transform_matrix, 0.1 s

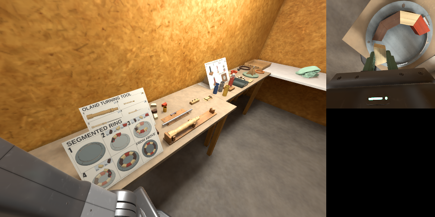R 316 279 99, 1 0 -100, 77 -64 0, 27. Base. Camera -101 -52 689, 63 -49 -60, -61 -79 0
matrix: 0.635 0.772 0.005 0.316 0.772 -0.635 0.004 0.279 0.007 0.002 -1.000 0.099; gripper: 0.027
base: 0.000 0.000 0.000

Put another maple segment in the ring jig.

matrix: 0.570 0.822 0.005 0.310 0.822 -0.570 0.003 0.282 0.005 0.003 -1.000 0.087; gripper: 0.000
